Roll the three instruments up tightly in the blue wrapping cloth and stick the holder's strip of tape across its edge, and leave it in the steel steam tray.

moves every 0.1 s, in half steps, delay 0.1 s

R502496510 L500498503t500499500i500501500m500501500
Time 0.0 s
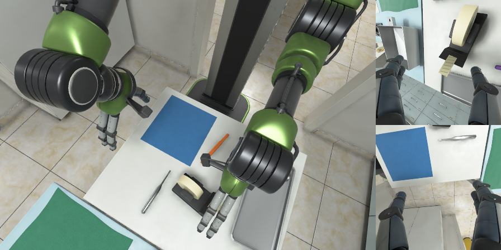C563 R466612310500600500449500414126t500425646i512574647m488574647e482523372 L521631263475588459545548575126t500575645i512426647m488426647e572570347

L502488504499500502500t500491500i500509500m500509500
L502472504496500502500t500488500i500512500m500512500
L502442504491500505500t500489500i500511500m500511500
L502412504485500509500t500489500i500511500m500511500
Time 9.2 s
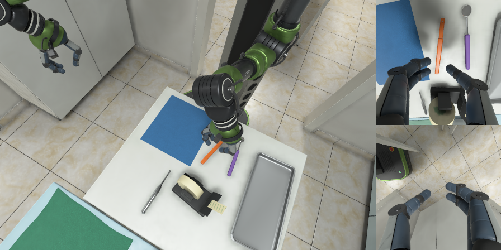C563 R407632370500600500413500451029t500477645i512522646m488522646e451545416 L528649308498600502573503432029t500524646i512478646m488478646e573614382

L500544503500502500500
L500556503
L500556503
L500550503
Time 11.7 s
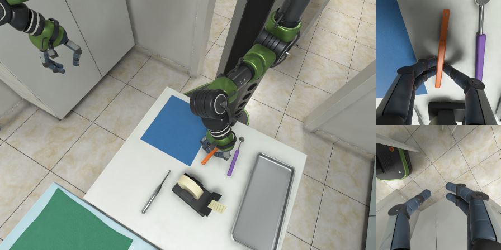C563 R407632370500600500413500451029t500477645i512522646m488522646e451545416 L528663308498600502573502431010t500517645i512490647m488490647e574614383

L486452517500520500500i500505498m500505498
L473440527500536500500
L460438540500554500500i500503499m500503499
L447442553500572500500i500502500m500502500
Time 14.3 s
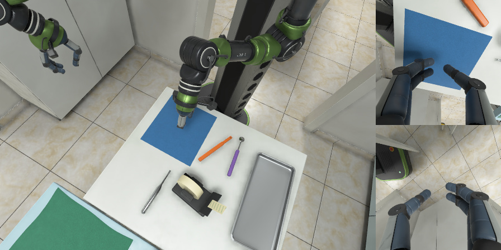C563 R407632370500600500413500451029t500477645i512522646m488522646e451545416 L507648329500600503478503403022t500521645i512481646m488481646e583613387

L583492426498406499500
L583498426498404499500
L578504432498412499500
L569508440498422499500
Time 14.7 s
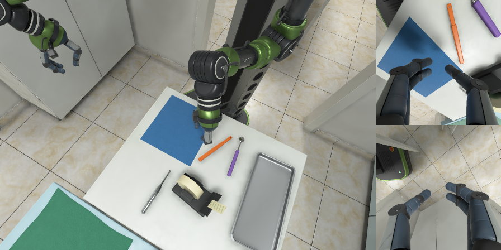C563 R407632370500600500413500451029t500477645i512522646m488522646e451545416 L520647316498600503531503405025t500522645i512480646m488480646e579614386

L552508455500440497500
L537506471500458497500
L521502484498476499500
hold
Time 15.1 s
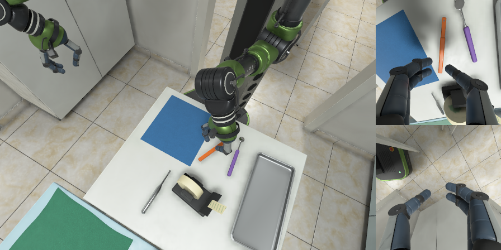C563 R407632370500600500413500451029t500477645i512522646m488522646e451545416 L527648310498600502558503418025t500522645i512480646m488480646e575614384

hold
hold
hold
L502508501
L502520501
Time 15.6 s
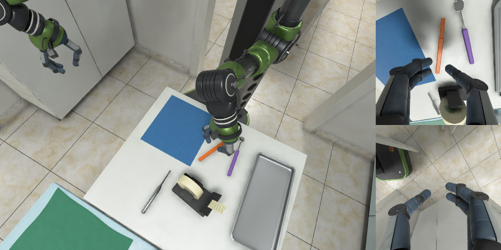C563 R407632370500600500413500451029t500477645i512522646m488522646e451545416 L528649309498600502559503419025t500522645i512480646m488480646e575614384

L503540503
L504552501
L504556501
L503548500500498500500
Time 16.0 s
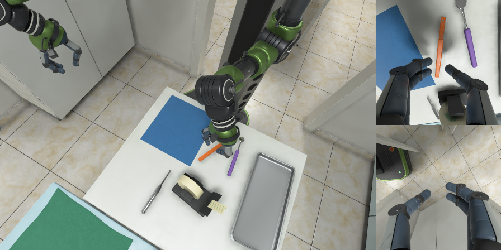C563 R407632370500600500413500451029t500477645i512522646m488522646e451545416 L528654309498600502559502419025t500522645i512480646m488480646e576614385

L502538501
L502528501
L500520503
L500512503
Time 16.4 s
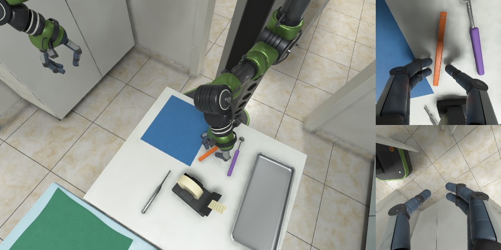C563 R407632370500600500413500451029t500477645i512522646m488522646e451545416 L528662309499600502559503420025t500522645i512480646m488480646e577614386

hold
hold
Lt500497501i500504501m500503501
L502502501m500504501
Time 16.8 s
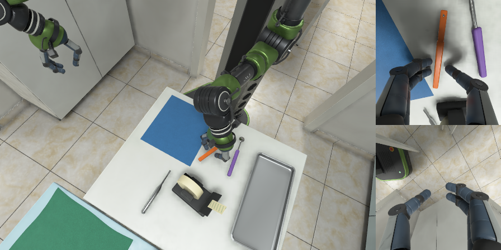C563 R407632370500600500413500451029t500477645i512522646m488522646e451545416 L528663309498600502559502420025t500522645i512480646m488480646e577614386

Lt500496500i500505500m500504500
Lt500495500i500506500m500506500
Lt500495500i500506500m500506500
Lt500496500i500506500m500505500
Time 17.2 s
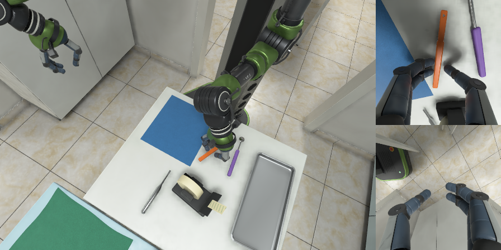C563 R407632370500600500413500451029t500477645i512522646m488522646e451545416 L528663309499600501559502420017t500519645i512485647m488484647e577614386

Lt500495500i500506499m500506499
Lt500500501i500504499m500506499
Lt500498499m500502499
Lt500495498i500505498m500503498
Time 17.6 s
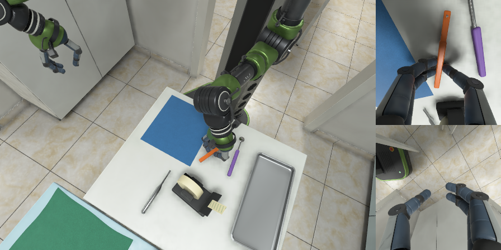C563 R407632370500600500413500451029t500477645i512522646m488522646e451545416 L528663309499600501559502420010t500516646i512489647m488489647e577614386

Lt500492496i500507497m500505497
Lt500492497i500506497m500505498
hold
hold
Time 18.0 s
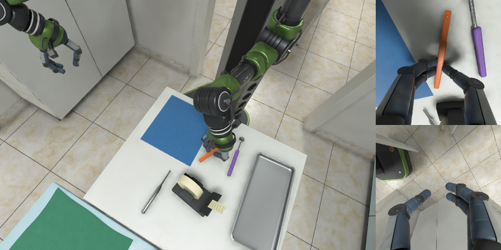C563 R407632370500600500413500451029t500477645i512522646m488522646e451545416 L528663309499600502559502420009t500515645i512490647m488489646e577614386

L500498503
L500494503
L499484504500502500500
L498472506500504500500
L490458512500512500500
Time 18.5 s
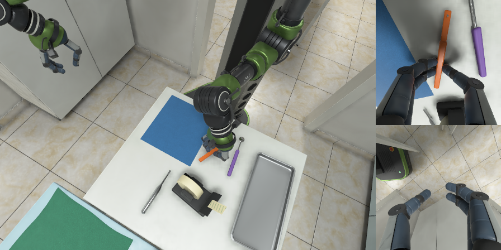C563 R407632370500600500413500451029t500477645i512522646m488522646e451545416 L528662309499600502559502419009t500515645i512490647m488489646e577614386

L480448522500524500500
L463442537500544500500
L449442551500560500500
L436448564500574500500
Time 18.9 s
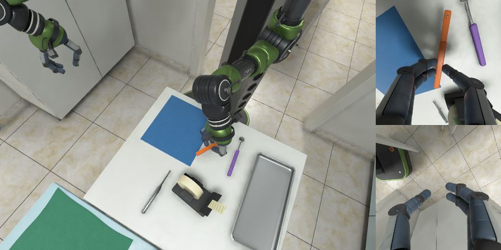C563 R407632370500600500413500451029t500477645i512522646m488522646e451545416 L525655312499600502548502413009t500515645i512490647m488489646e578614386

L427460572500584500500
L420478577502590501500
L419494578502590501500
L424506572502584501500
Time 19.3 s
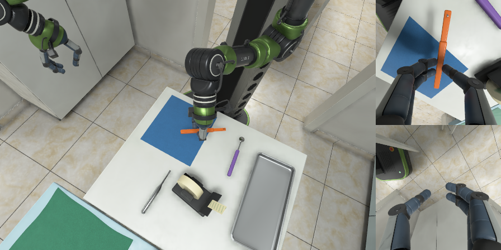C563 R407632370500600500413500451029t500477645i512522646m488522646e451545416 L513647323501600502503502400009t500515645i512490647m488489646e581613387

L434514562502574501500
L451516548502556501500
L467516535502540501500
L481510521
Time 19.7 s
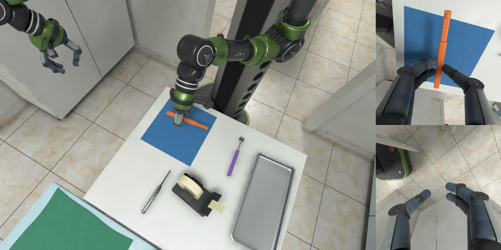C563 R407632370500600500413500451029t500477645i512522646m488522646e451545416 L500650335502600502457503410009t500515645i512490647m488489646e583613386

L492504509500510503500
hold
hold
hold
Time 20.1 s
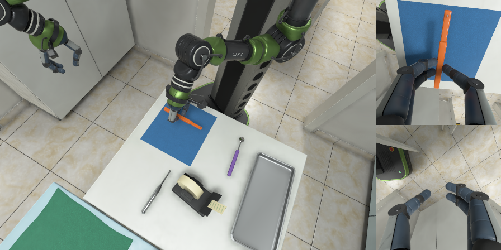C563 R407632370500600500413500451029t500477645i512522646m488522646e451545416 L498651336502600502451503413009t500515645i512490647m488489646e583613386

L502508501
L500518500
L500534500
L500544500
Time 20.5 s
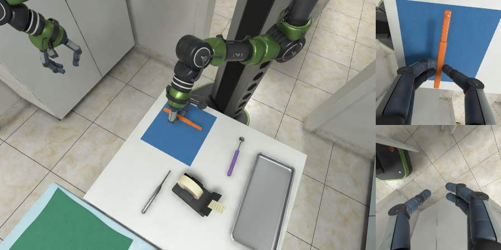C563 R407632370500600500413500451029t500477645i512522646m488522646e451545416 L498652336501600502451502413009t500515645i512490647m488489646e584613386

L503546500
L503540500
L502530501
L502522501
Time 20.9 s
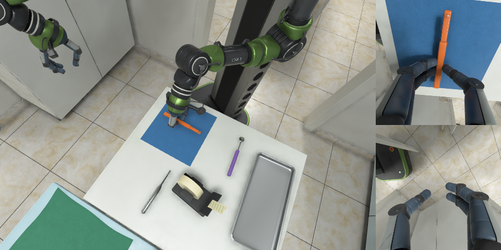C563 R407632370500600500413500451029t500477645i512522646m488522646e451545416 L498660336501600502451503413009t500515645i512490647m488489646e585613387

L502516501
L502510501
hold
hold
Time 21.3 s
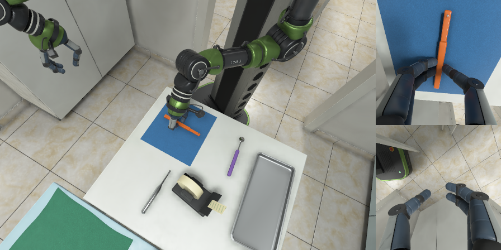C563 R407632370500600500413500451029t500477645i512522646m488522646e451545416 L498663336501600502451502413009t500515645i512490647m488489646e585613387

hold
Lt500495499i500504499
Lt500498500i500502500m500502500
Lt500501500i500499500m500499500
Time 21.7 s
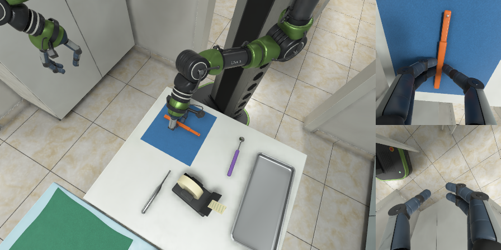C563 R407632370500600500413500451029t500477645i512522646m488522646e451545416 L498663336501600502451502413009t500516645i512490647m488489646e585613387

Lt500502500i500498500m500498500
Lt500503499i500497499m500496499
Lt500503500i500497500m500496500
Li500495500m500495500
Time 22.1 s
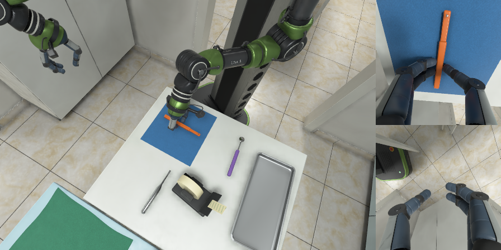C563 R407632370500600500413500451029t500477645i512522646m488522646e451545416 L498663336501600502451502413015t500519645i512487647m488486646e585613387

Lt500500501i500495500
hold
Lt500500501
Lt500501500m500499500
hold
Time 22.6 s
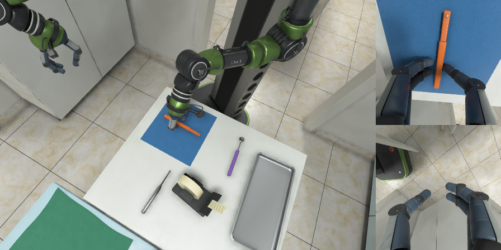C563 R407632370500600500413500451029t500477645i512522646m488522646e451545416 L498663336501600502451502413020t500519645i512482647m488482647e585613387

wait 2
L500496503t500504500i500497500m500497500
L500492503
L500482500m500498500
L500470497500498500500t500501500
L497456482500490500500t500499500
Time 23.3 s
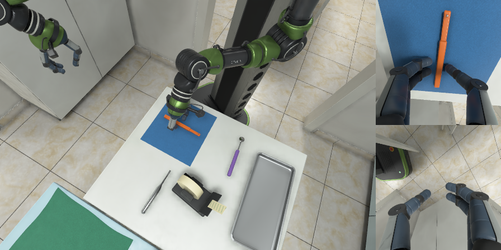C563 R407632370500600500413500451029t500477645i512522646m488522646e451545416 L498662336501600502451502413026t500523645i512479647m488479647e585613387

L490448464500480500500t500499500
L483442435500460500500
L474444412500442500500
L468450387500422500500
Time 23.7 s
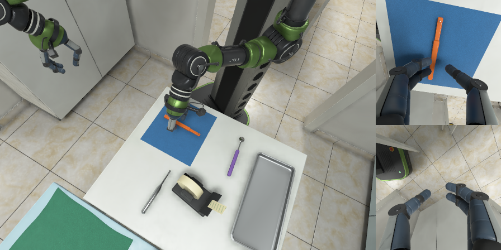C563 R407632370500600500413500451029t500477645i512522646m488522646e451545416 L497654330501600502460503408026t500522645i512479647m488479647e579614384

L462460372500408500500
L461472361498400499500
L461482358498396499500
L461492358498396499500
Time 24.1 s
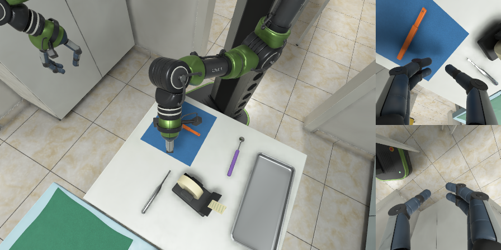C563 R407632370500600500413500451029t500477645i512522646m488522646e451545416 L490647306499600503517503402026t500522645i512479647m488479647e554611368

L461498361498396499500
L465504371498406499500
L470508388498416499500
L480508417498436499500
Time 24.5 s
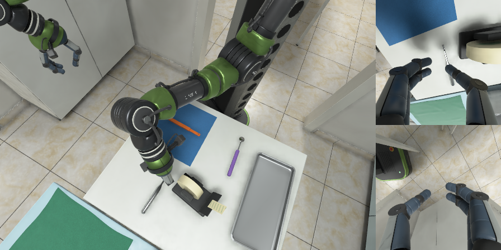C563 R407632370500600500413500451029t500477645i512522646m488522646e451544416 L483647283498600503570503428026t500522645i512479647m488479647e535600348

L487506443498456499500
L494502472497476500500
hold
L500498500
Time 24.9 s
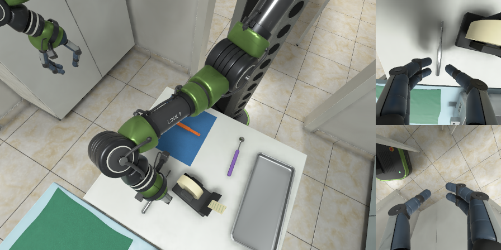C563 R407632370500600500413500451029t500477645i512522646m488522646e451544416 L480649273498600501586502448026t500522645i512479647m488479647e530594341

L500498503500500500500
hold
hold
hold
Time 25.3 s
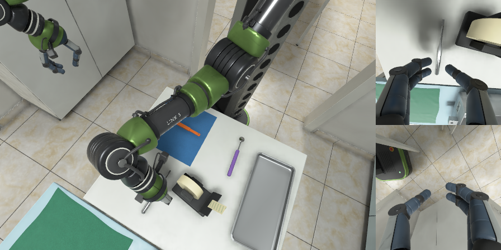C563 R407632370500600500413500451029t500477645i512522646m488522646e451544416 L480649273498600501586502449026t500522645i512479647m488479647e530594341

L502508504
L502518504
L503538505500502500500
L503550505
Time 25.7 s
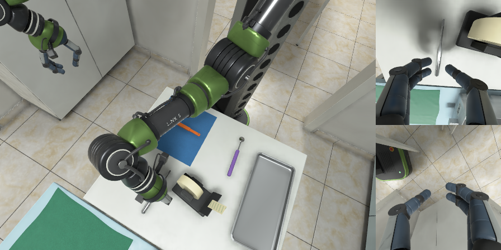C563 R407632370500600500413500451029t500477645i512522646m488522646e451544416 L480651273498600501586502449026t500522645i512479647m488479647e530594341

L503554505
L502548504500502500500
L503538503
L503528503
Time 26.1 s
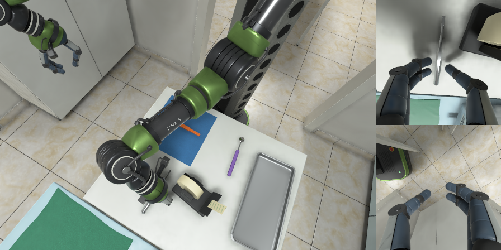C563 R407632370500600500413500451029t500477645i512522646m488522646e451544416 L481660273498600502585502448026t500522645i512479647m488479647e530594341

L503518503
L500510503
L500504503
hold
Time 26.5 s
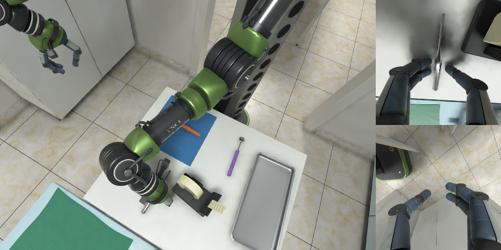C563 R407632370500600500413500451029t500477645i512522646m488522646e451544416 L481663273498600501585502448026t500522645i512479647m488479647e529593340

hold
hold
Lt500496500i500505500m500505500
hold
Li500505500m500505500
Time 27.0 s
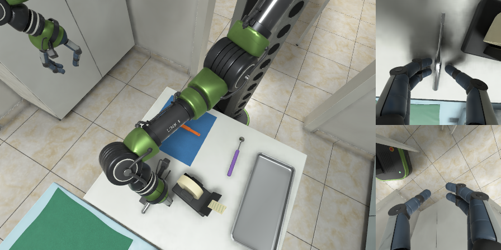C563 R407632370500600500413500451029t500477645i512522646m488522646e451545416 L481663273499600501585502448021t500520645i512482647m488482647e529593340

Lt500496501i500505500m500505500
Li500505500m500505500
Lt500496500i500505500m500505500
Lt500495500i500505500m500505500
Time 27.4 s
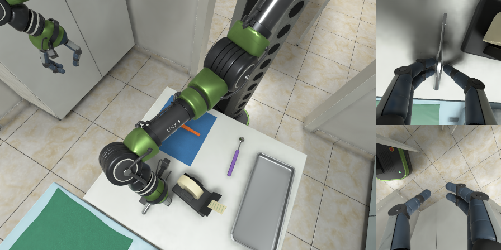C563 R407632370500600500413500451029t500477645i512522646m488522646e451545416 L481663273499600501585502448014t500518646i512487647m488487647e529593340

Lt500497500i500505500m500505500
Lt500498499i500502499m500502499
Lt500495498i500504498m500504498
Lt500492497i500505497m500505497
hold
Lm500505498
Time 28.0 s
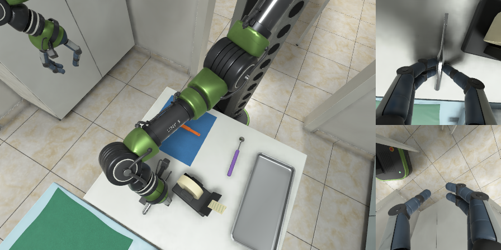C563 R407632370500600500413500451029t500477645i512522646m488522646e451545416 L481663273499600501585502448010t500516645i512489646m488489646e529593340

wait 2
L501500506
L501494506
L501484506
L502470507499504502500
L506450518498510499500
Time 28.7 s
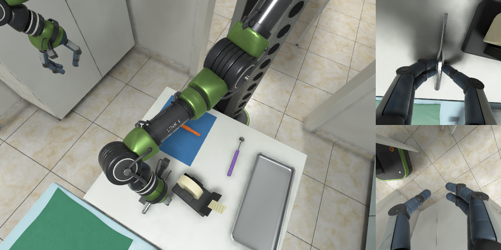C563 R407632370500600500413500451029t500477645i512522646m488522646e451544416 L481661273498600501585502447010t500516645i512489646m488489646e530594341

L509434533495520496500
L516420557493534492500
L522416577490550490500
L529420601487566487500
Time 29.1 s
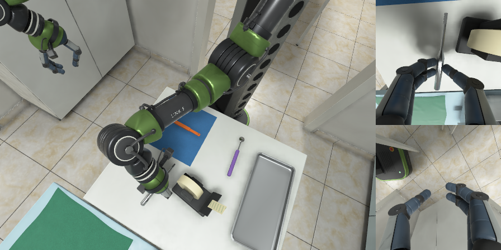C563 R407632370500600500413500451029t500477645i512522646m488522646e451544416 L483649281501600498574498433010t500516645i512489646m488489647e535601350

L534428617483576486500
L540444632480582486500
L543458640478584490500
L546478643476586491500
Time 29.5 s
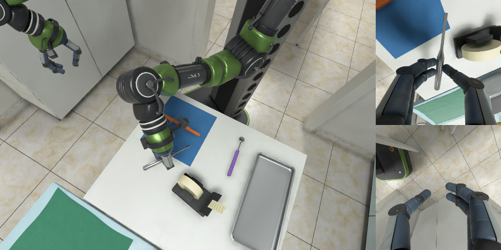C563 R407632370500600500413500451029t500477645i512522646m488522646e451544416 L488640298505599487542486410010t500516645i512489646m488489647e546609363

L545496645475586496500
L545516642476586498500
L544534636476584501500
L541546621479578504500
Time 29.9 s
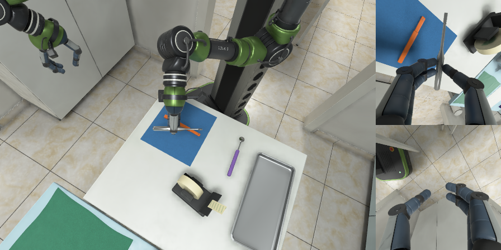C563 R407632370500600500413500451029t500477645i512522646m488522646e451545416 L495639322497596472494472404010t500516645i512489646m488489647e573614381

L534550602481570505500
L524546576486554504500
L517538552492538504500
L509524530497522503500
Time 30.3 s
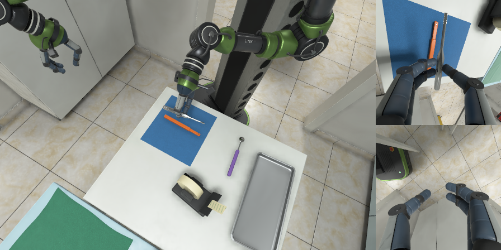C563 R407632370500600500413500451029t500477645i512522646m488522646e451545416 L501648339483592465458461418010t500516645i512489646m488489647e603609385

hold
L501502506
hold
hold
L502508501
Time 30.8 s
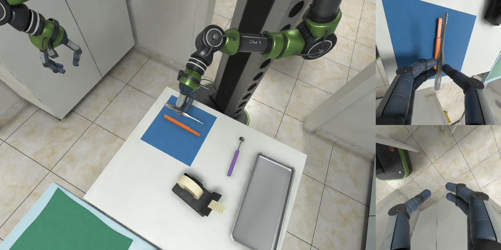C563 R407632370500600500413500451029t500477645i512522646m488522646e451545416 L501649340480592466454460420010t500516645i512489646m488489647e606608385

L500518503
L500534503500498500500
L499544504
L500546503
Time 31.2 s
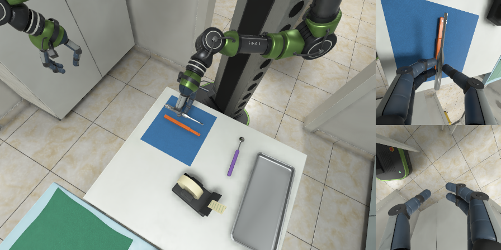C563 R407632370500600500413500451029t500477645i512522646m488522646e451545416 L501653340480592466455460420010t500516645i512489646m488489647e605608385

L500540503
L500530503
L502522501
L502516501
